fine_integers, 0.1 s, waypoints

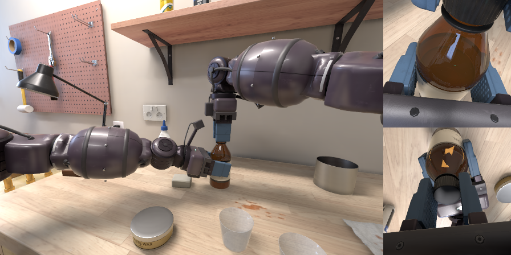R 806 94 171, -2 0 -100, -94 -34 2, 28. L 807 92 83, 45 -85 -26, -88 -47 0, 58. Camera 363 30 277, 93 32 -19, 33 -95 0
80620,9396,17053,25674,-17930,-200,2845,80652,9179,8252,17924,-10769,13752,5813

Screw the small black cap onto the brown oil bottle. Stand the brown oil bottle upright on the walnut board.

80662,9469,16811,25300,-18394,-247,5445,80828,9276,8414,18222,-10416,14158,5124
